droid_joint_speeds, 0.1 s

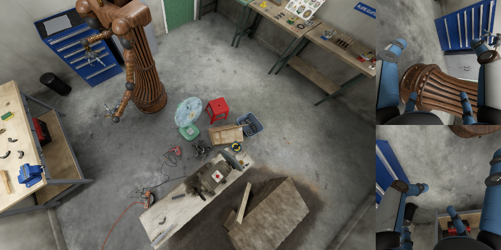R joints -31 -52 57 141 38 -93 -18, 262 -513 793, 15 -9 -98, 95 28 12, 75, tips 0 -47 179, 146 0 157, 0 47 178, -143 0 161. L joints 4 23 12 57 47 -115 93, 589 128 667, -33 -82 -47, 34 -57 75, 195, tips 0 110 179, 110 0 179, 0 -110 179, -110 0 179. Torso joints 334. Base. Camera 682 1379 2150, -29 -23 -93, -59 80 -1

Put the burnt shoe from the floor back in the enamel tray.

[0.00, 0.00, 0.00, 0.00, 0.00, 0.00, 0.00, 0.62, 0.000, 0.000, 0.000, 0.000, 0.000, 0.000, 0.000, 0.000, 0.000, 0.000, 0.000, 0.000, 0.00, 0.00, 0.00, 0.01, 0.00, 0.00, 0.00, 0.00, 0.000, 0.000, 0.000, 0.000, 0.000, 0.000, 0.000, 0.000, 0.000, 0.000, 0.000, 0.000, 0.000, 0.219, -0.060, 0.01]
